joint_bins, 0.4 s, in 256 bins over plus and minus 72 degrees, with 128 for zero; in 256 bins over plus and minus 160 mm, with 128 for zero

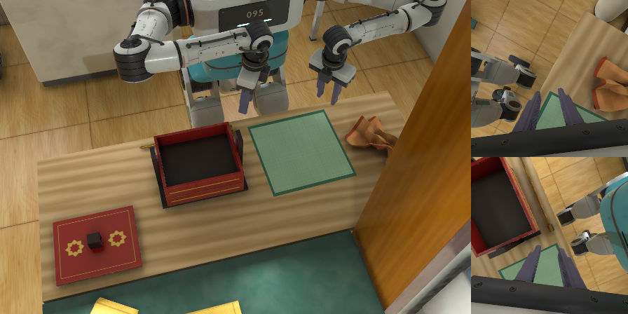R joints 111 24 -91 119 113 -93 38, 308 -71 152, -5 -9 -99, -83 56 -1, 40. L joints 92 54 -90 138 95 -96 29, 283 206 62, -6 9 -99, 82 57 0, 40. Torso joints 247. Base. Camera 1152 -358 1227, -53 16 -84, 28 96 1

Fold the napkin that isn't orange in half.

116 120 115 136 110 142 141 79 128 128 128 128 128 128 128 79 128 128 128 128
